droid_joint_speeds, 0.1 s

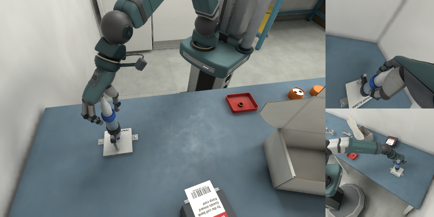R joints -11 28 81 34 11, 700 140 160, -2 11 -99, 100 4 -1, 45, tips 15 16 125, 22 76 126, 4 76 125. Torso joints 487. Base. Camera 793 480 576, -43 -46 -78, -74 68 0

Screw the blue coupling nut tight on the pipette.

[-0.12, -0.11, 0.23, -0.33, -2.09, 0.52, 0.000, 0.000, 0.000, 0.000, 0.000, 0.000, -0.001, 0.012, 0.011, 0.000, 0.000, 0.000, 0.00]
